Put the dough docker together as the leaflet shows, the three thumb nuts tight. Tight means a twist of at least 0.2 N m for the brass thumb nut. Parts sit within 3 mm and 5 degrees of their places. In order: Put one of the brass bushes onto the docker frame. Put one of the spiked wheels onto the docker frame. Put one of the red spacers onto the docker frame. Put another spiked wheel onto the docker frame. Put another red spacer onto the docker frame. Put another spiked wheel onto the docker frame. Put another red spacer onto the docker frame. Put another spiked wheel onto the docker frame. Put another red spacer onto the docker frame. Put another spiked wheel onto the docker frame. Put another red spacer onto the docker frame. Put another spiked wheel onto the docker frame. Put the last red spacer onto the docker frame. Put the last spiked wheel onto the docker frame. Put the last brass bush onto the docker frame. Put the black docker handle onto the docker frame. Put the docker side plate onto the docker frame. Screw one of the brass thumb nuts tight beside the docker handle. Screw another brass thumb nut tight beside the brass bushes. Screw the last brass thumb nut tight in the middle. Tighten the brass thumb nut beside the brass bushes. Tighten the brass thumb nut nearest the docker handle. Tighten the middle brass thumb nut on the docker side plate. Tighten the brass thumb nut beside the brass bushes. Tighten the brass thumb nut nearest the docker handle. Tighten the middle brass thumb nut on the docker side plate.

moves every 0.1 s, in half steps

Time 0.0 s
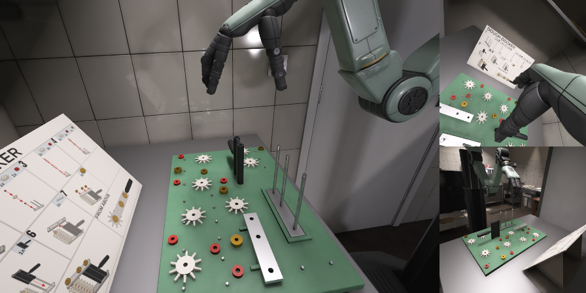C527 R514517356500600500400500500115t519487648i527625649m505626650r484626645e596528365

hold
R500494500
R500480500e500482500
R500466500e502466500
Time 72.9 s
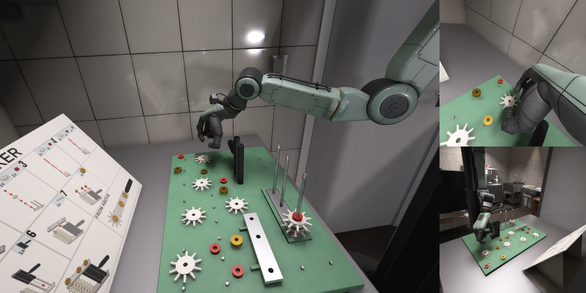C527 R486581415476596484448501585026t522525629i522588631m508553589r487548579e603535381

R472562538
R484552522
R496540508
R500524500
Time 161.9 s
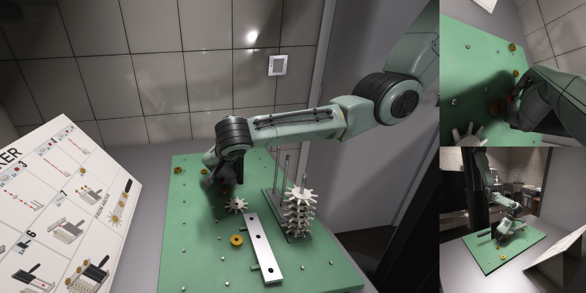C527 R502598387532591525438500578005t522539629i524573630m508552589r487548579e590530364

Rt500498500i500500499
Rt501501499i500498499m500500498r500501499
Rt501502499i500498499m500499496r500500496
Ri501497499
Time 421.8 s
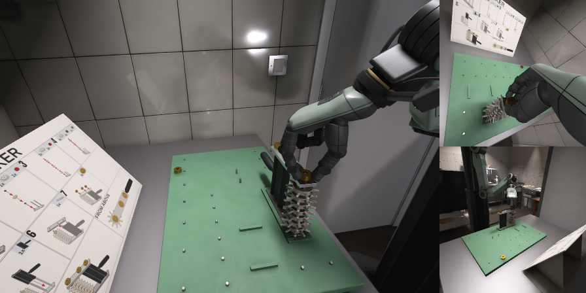C527 R542556336500600500415500552014t518538648i532570649m507573650r487552568e631542366

hold
Rt508522493i497491497m500486494
Rt503508498i499497499m500495498
Rt500499500i500501500m499500500
Rm500501500
Ri500501500
Rt501500500m500501500
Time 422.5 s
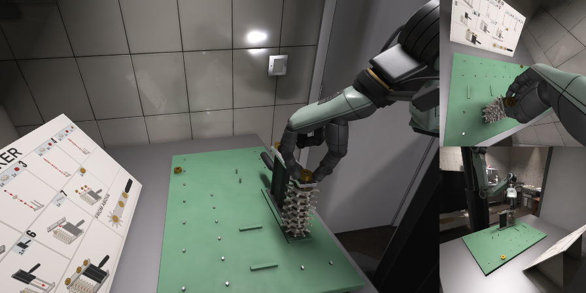C527 R542556336500600500415500553019t518536648i532573650m508575650r487552568e631542366

Rt501498500i500502500m500503500
Rt501495500i499506500m500505500r500498503
Rt501496500i499508500r500497507
R500498500t501499500i499507500r500497508
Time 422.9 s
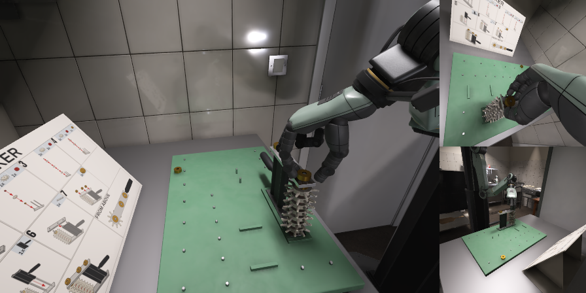C527 R542556336500600500415500553029t519532648i531580650m507580650r487549573e631542366

Rr500499507
Ri499500500r500499505
Ri500498500r500500503
Rr500500502
hold
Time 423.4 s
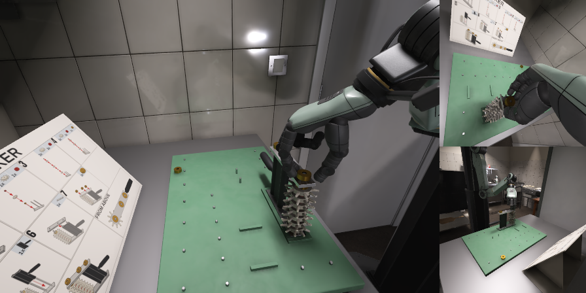C527 R542556336500600500415500553028t519533648i531580650m507580650r487549579e631542366

R500496500t500497500i500502500m501503499
R498478502i500503500
R494460504m500503500
R480464516
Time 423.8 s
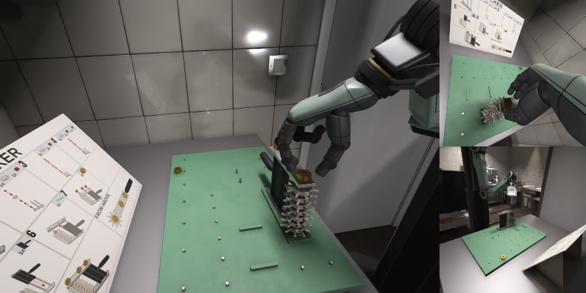C527 R541551336500600500415500553033t519530648i531582650m508583649r487549580e628541364

R462482532
R442502548
R428518560
R424530564
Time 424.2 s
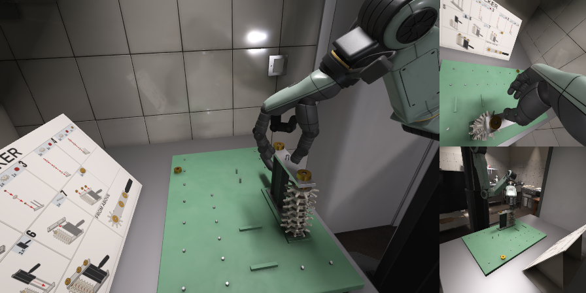C527 R531550344500600500415500553034t519530648i531583650m508583650r487549580e622541364

R424536564
R424538564
R422538564
R424540564
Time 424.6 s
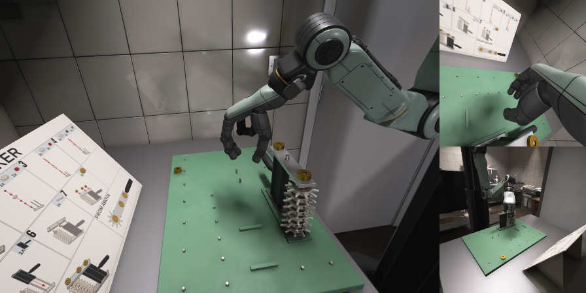C527 R514558358501600500415501553034t519530648i531583650m508583650r487549580e615539366

R422538564
R422538564
R424540564
R424540564
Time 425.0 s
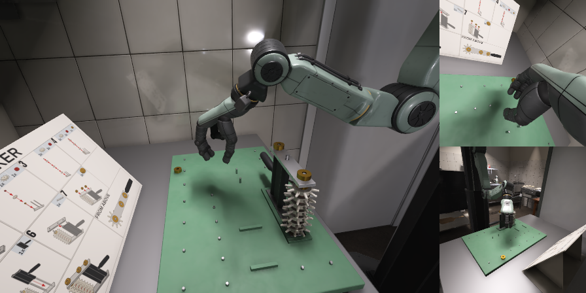C527 R495567374501600500415501553034t519530648i531583650m508583650r487549580e604536369

R424538564
R424538564
R424540562
R426540560502498502500
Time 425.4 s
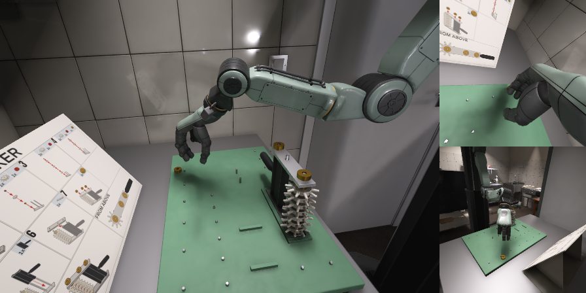C527 R480575386501600500415501553034t519530648i531583650m508583650r487549580e591530373

R428540558
R436540552
R448538542
R466538528
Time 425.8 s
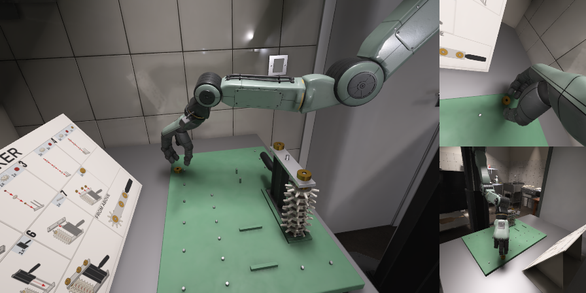C527 R466584399501600500415501552034t519530648i531583650m508583650r487549580e577521379

R482534512
R494522502
hold
hold
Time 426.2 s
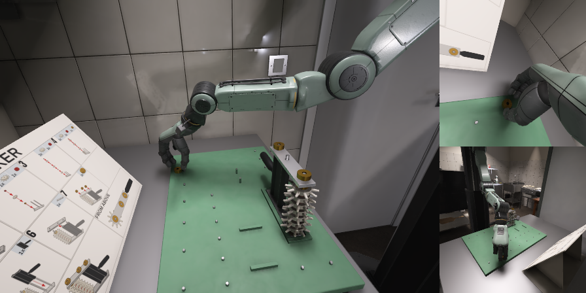C527 R462589401500600500415500552034t519530648i531583650m508583650r487549580e574519379

R502502500
hold
hold
R500508500i500501500
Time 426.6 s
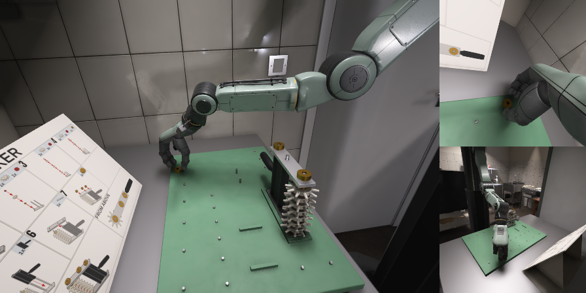C527 R462589401500600500415500552034t519530648i531583650m508583650r487549580e575519379

R500516500t501506499i500498500m500497499r500500499
R500518500t500501500i500499500m500499500r500499500
R498514500t501504500i500498500m500498500r500500499
R500510500t501513497i499493498m500493498r500500497
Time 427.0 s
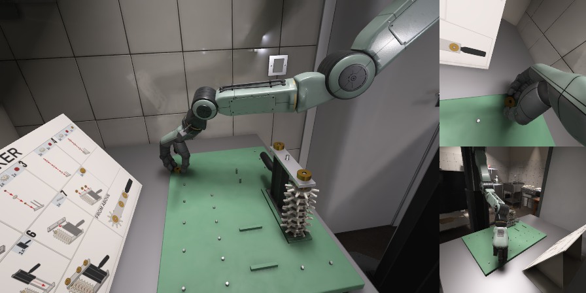C527 R462593401500600500415500552030t520532648i531582650m508582650r487548579e574518380

R500504500t500501500i500499500m500499500r500500501
Rt499495501
R500502500t499491502i500503501r500500502
Rt500495501
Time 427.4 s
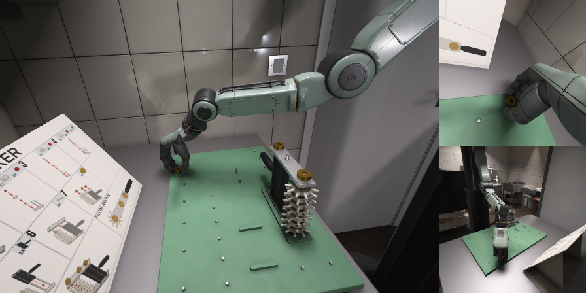C527 R462594401500600500415500552029t519532648i531581650m508580649r487548580e574518380

Rt500499500
Rt500502500i500499500m500499500
Rt500505500i500496500m500496500
Ri500495500
Rt500505500i500495500m500496500
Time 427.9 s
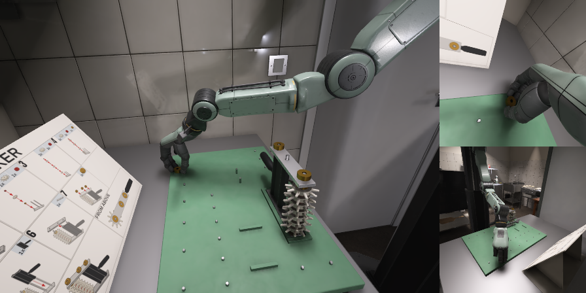C527 R462594401500600500415500552023t519535649i531577650m508577650r487548580e574518380

Rt500504500i500495500m500496500
Rt500504500i500495500m500496500
Rt500501500i500499500m500496500
Rt501504499i500499500m500499500
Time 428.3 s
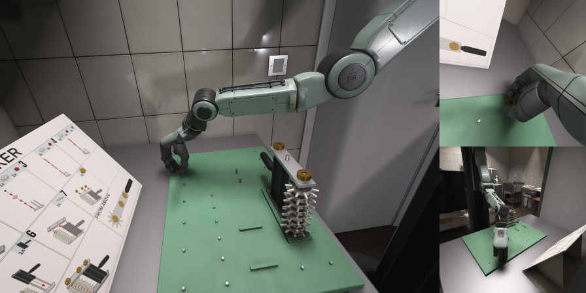C527 R462594401500600500415500552020t519535649i531574650m508574650r487548580e574518380

Rt501509498i499497499m500498499r500500498
Rt501514496i499494498m500496498r500500496
Rt501514496i499493498
Ri499492498m500494498r500500496
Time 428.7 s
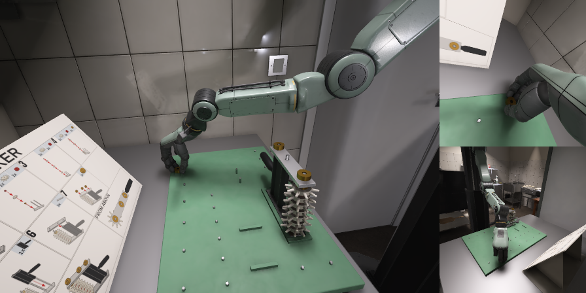C527 R462594401500600500415500552017t520537648i531574650m508574650r487548576e574518380

Rr500500497
Rr500500497
Rr500501497
hold
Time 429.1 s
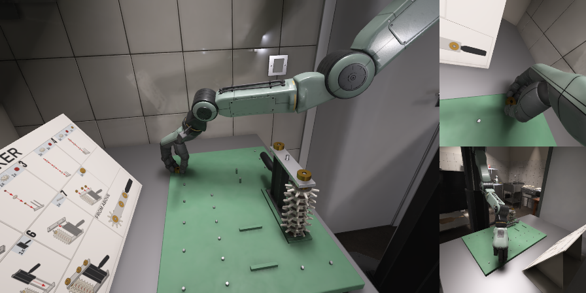C527 R462594401500600500415500552017t520537648i531574650m508573650r487549572e574518380

R500498500r500501497
R502482500
R506466498r500501497
R520458486500494500500
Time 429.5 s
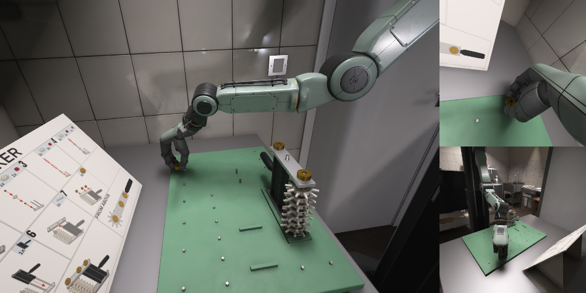C527 R463589401500600501414500552017t520537648i531574650m508573650r487550569e575520379

R538458474498486500500
R550456468500480500500r500502499
R558456464500476500500
R562458460500472498500
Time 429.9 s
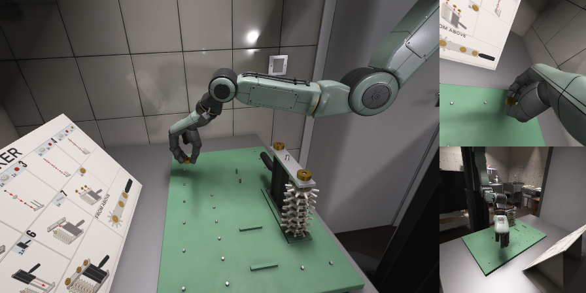C527 R473580395499600501408499540017t520537648i531574650m508573650r487552567e588528377

R568458458498468498500
R574456454498464498500
R576454452500462498500
R574454452500462498500
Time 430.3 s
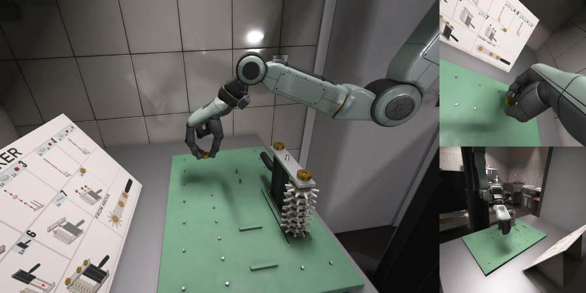C527 R490569384499600501401499512017t520538648i531574650m508573650r487552567e602535376

R572458454498462498500
R572460454498462498500
R572458454498462498500
R572456454498462498500
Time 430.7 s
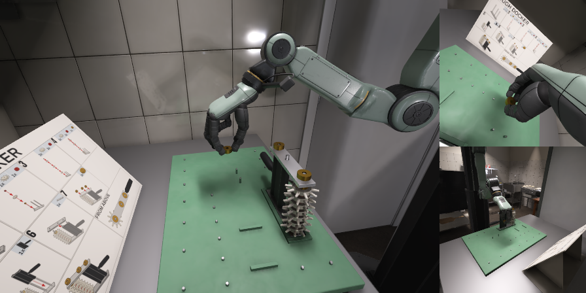C527 R506560374499600501401499483017t520538648i531574650m508573650r487552567e613539375

R574456454498462498500
R576456452498462496500
R578456450500462498500
R578460450500464498500
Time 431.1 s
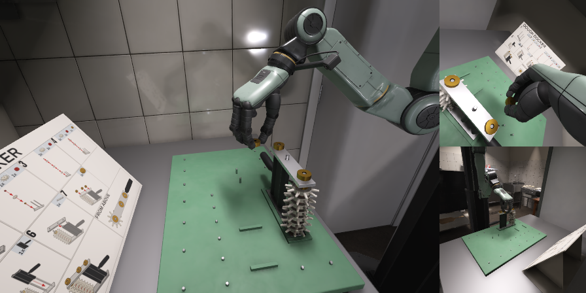C527 R523550364499600501410499457017t520538648i531574650m508573650r487552567e620540374

R572472452498470496500
R562486460498478496500
R540502474498484498500
R520514488498490498500
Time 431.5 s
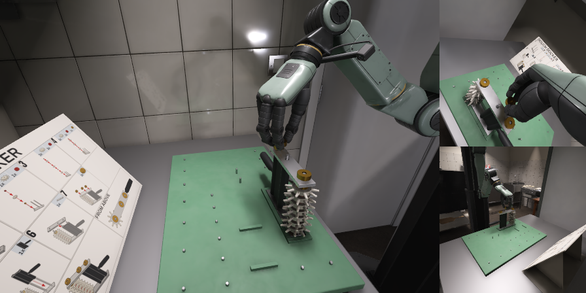C527 R535548357499600500418500443017t520538648i531574650m508573650r487552567e626542373

R506514494
R502508498
R502504498500498500500t500512497m500494497
hold
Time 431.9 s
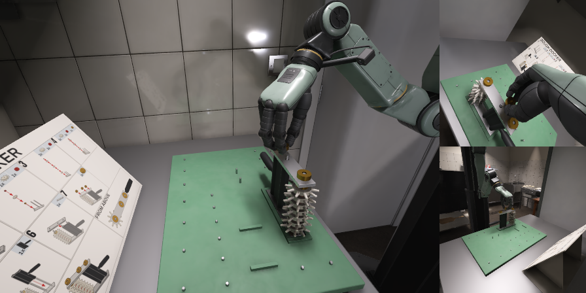C527 R536550356500600500418500442017t520537649i531574650m508573650r487552567e628542373

hold
hold
R502502500
R506504498
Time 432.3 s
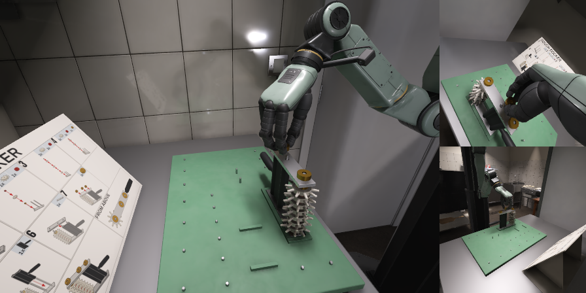C527 R536551356500600500418500442017t519537649i531573650m508573649r487552567e628542373

R510504494
R512504494
R510504496
R506504498
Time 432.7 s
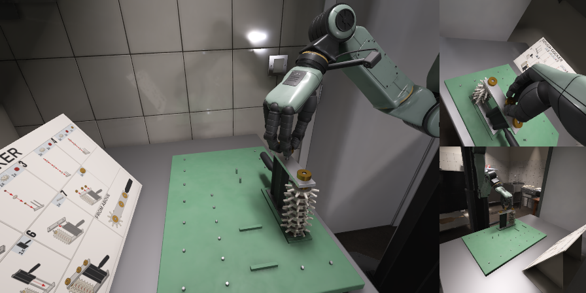C527 R538552355500600500418500442017t519537649i531573650m508573649r487552567e631542372

R502506500
R500508500
R500512500
R502516500
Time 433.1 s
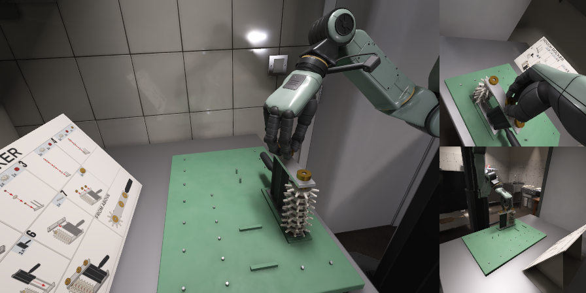C527 R538553355500600500418500442017t519537649i531573650m508573649r487552567e632542372

hold
R500504500
hold
R500500500
hold
R500500500500502500500
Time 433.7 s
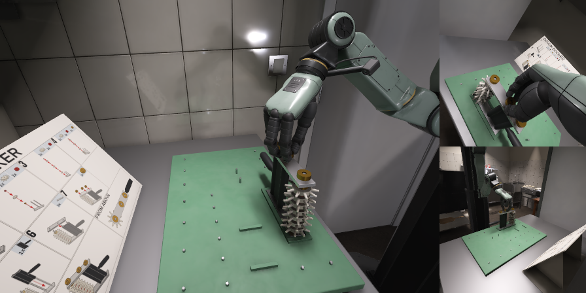C527 R538555355500600500418500442017t519537649i531573650m508573649r487552567e633542372

R500498500500504500500
R500498500500508500500
R500498500500514500500
R500498500500524500500
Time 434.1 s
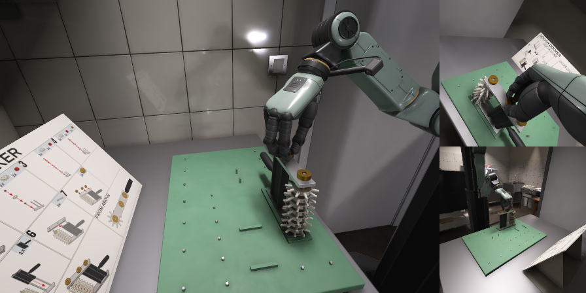C527 R538555355500600500414500450017t519537649i531573650m508573649r487552567e635542372

R500498500500534500500
R500498500500550500500
R500498500502564500500
R500498500502568502500
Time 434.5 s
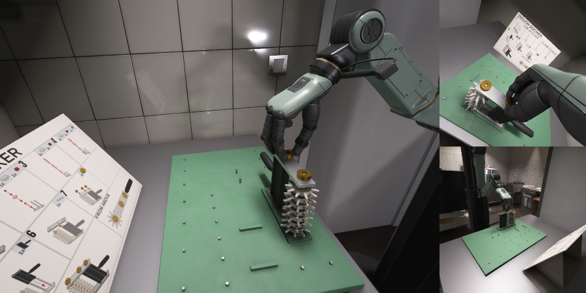C527 R538555355501600500402501482017t519537649i531573650m508573649r487552567e640542372

R500498500500570502500
R500498500500570500500
R500498500500570500500
R500498500500570500500
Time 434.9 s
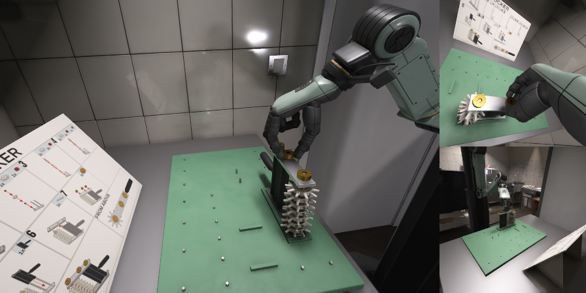C527 R539555355500600499409500540017t519537649i531573650m508573649r487552567e638542372

R500498500502568500500
R500498500502556500500
R500498500500540500500
R500498500500520498500
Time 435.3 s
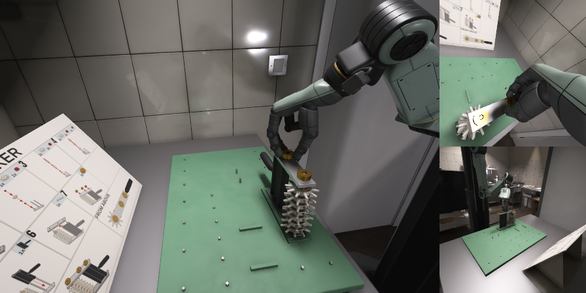C527 R538555355499600500430500571017t518537649i531573650m508574649r487552567e631542368

R500498500500506498500
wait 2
Rt501506499i499497499m500497499
Rt500499500i500499500m500499500
R500498500500498500500i500501500m500501500
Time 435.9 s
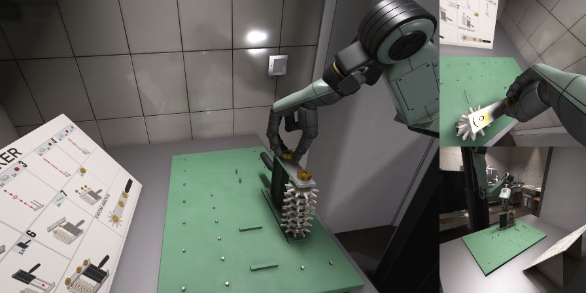C527 R538555355500600500430500572019t518536649i531574650m508574650r487552567e629542367

R502498500500496500500
R502498500500496500500t500500499i500501500m500501500
R500500500500494500500t500499500i500501500m500501500
R500500500500482500500t500495500i500504500m500504500
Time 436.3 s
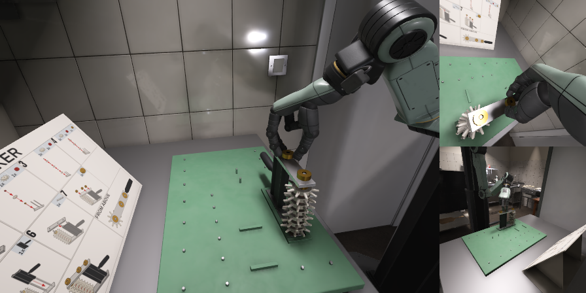C527 R538554355500600500428500570021t518535648i531575651m508575650r487552567e630542368

R502500500500468500500t500496500m500505499
R502500502500450500500t500498500m500503500r500500501
R500500502500436500500t501500500i500502500r500498505
R500500500500430500500t501501500r500499506
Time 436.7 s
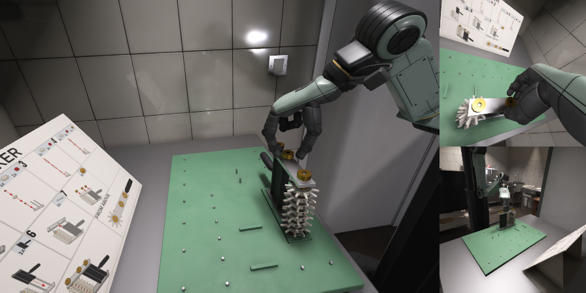C527 R538554355501600500408500539029t518531649i531579651m508580650r487552569e637542371

R500500500498428500500r500499506
R500498500498428502500i500500499r500499506
R500500502498430502500r500498505
R500500502500430500500r500498504
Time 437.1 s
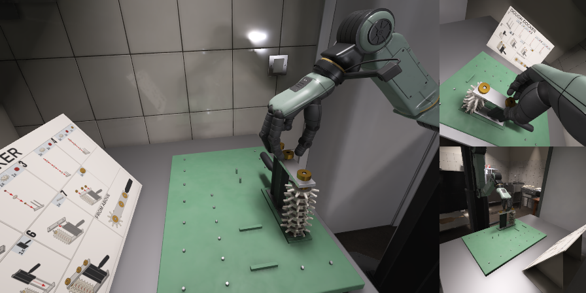C527 R539554355500600500401500486028t519532649i531580650m508580650r487549577e640542372

R500500500500430500500
R500500500498430500500
R498500500498428500500r500500501
R498500502500428500500
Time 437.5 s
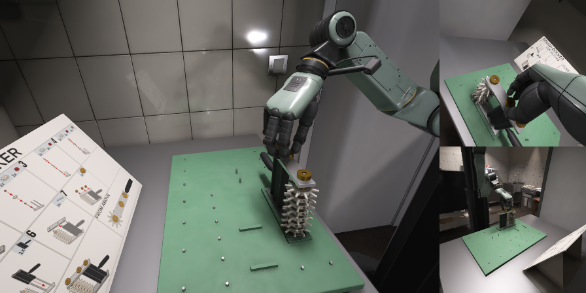C527 R539554355500600500418500443028t519532649i531580650m508580650r487548579e632542372

R500500502500432498500
R500500500500444498500
R500500500500460498500
R500500500500480498500
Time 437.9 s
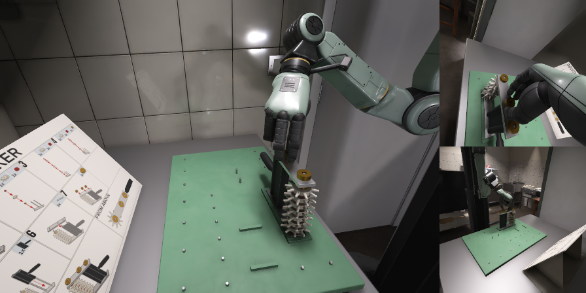C527 R538554355500600500456500410028t519532649i531580650m508580650r487548580e621541374

hold
hold
R502500500500500500500t500501500m500498500
Rt500505500i500496500m500495500
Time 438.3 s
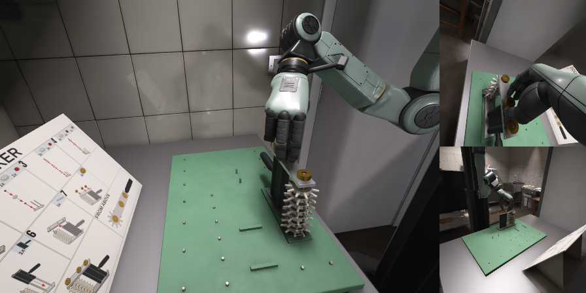C527 R538554355500600500458500409028t519532649i531580650m508580650r487548580e620540375

R500502500500502500500m500495500
Rt500504500m500495500
R500500500500504500500t500499500i500496500m500499500
R500500500500508500500
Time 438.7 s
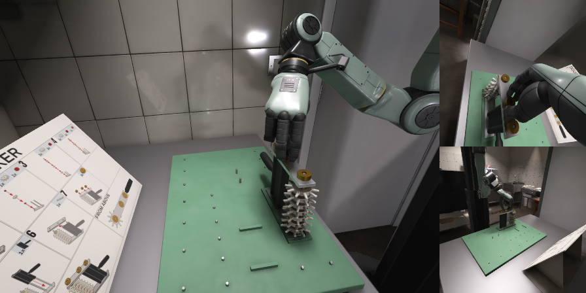C527 R538554355500600500456500410021t519535649i531575650m508575650r487548580e621541374

R500500500500518500500i500496501
R502500500500532500500i500496500m500500499
R502500500500550500500t500501500i499500500m500499500
R502500502500564500500t501506499i499498499m500496499r500500499
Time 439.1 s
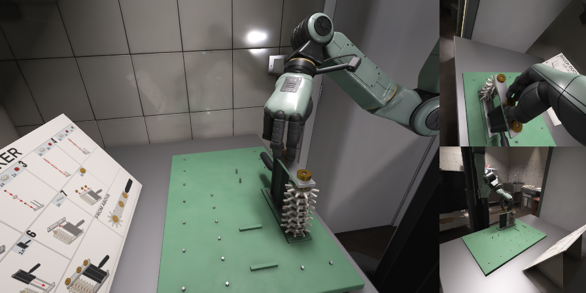C527 R539555355500600500436500423020t519534649i531572650m508576650r487548580e627542373

R500500502500570500500t501511497i499496498m500494498r500500496
R500500500502572502500t501513497i499494498m500493497
R500500500502572502500t501511497r500500496
R500498502500570502500t501511497i499494498m499493497r500500497
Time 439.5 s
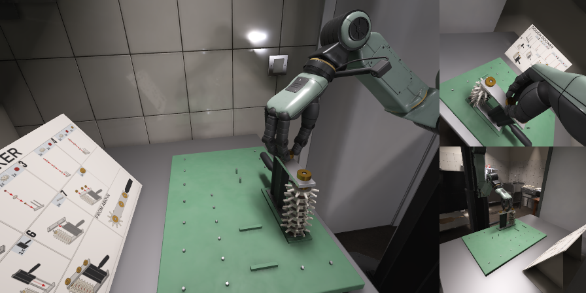C527 R539555355500600500408500461017t519537648i531573650m508575650r487548576e639542372

R500498502500570500500r500500497
R500500502500570500500r500500497
R500498502502572500500m500494498r500501497
R500498502502572500500
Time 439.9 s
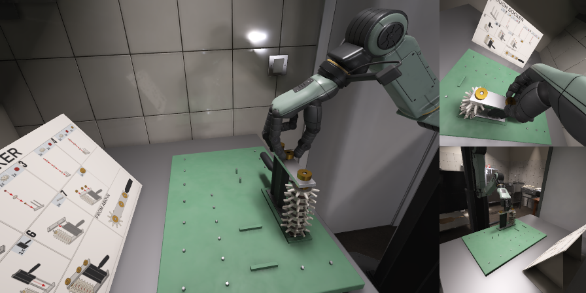C527 R539555355500600500402500521017t520537648i531573650m508574649r487549572e640542372

R498500500500570500500r500501497
R500498502500568500500
R500498502502556500500
R500498500502540500500r500502498
